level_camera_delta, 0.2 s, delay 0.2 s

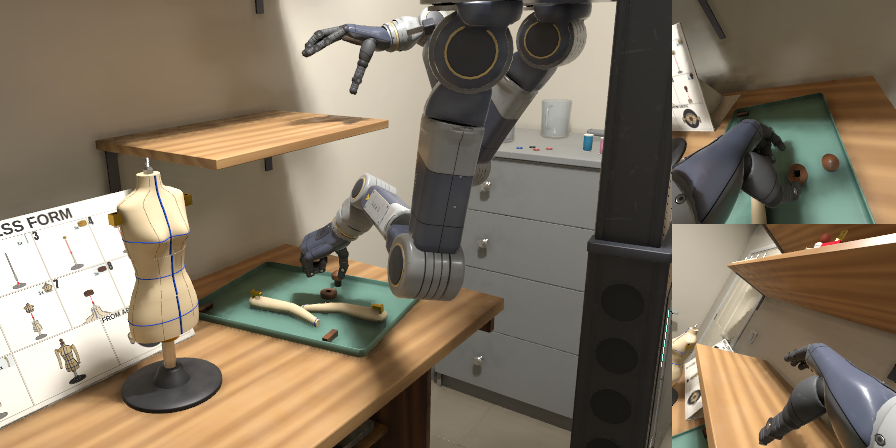R -10 96 1344, -61 74 -27, -74 -66 -12, 96, tips 15 -12 123, 21 106 124, 4 106 125, -13 107 122, -28 104 102. L -36 499 1259, 6 94 34, 99 0 -17, 33, tips 15 -13 124, 15 -80 125, 6 -44 74, -10 -40 66, -21 -39 60. Base. Camera 560, -1 30 95, 100 3 0

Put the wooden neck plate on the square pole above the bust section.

R500500500 L505504505500500501499t500500500i500501500m500500500r500500500l500500499
